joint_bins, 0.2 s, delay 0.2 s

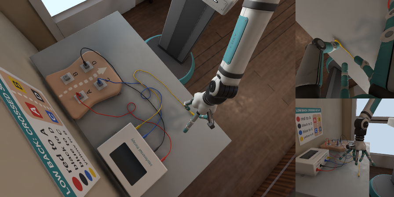R joints -40 52 90 4 32 138, 517 400 105, 5 9 -99, -19 -98 -10, 50, tips 0 -34 147, 113 -37 129, 19 27 147, -19 27 147, -110 -36 132. Torso joints 760. Base. Camera 835 265 804, -29 -10 -95, -64 76 11

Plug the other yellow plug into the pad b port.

125 136 122 126 128 130 81 128 128 128 128 128 128 128 128 128 128 128 128 128 128 128 128 128 128 128
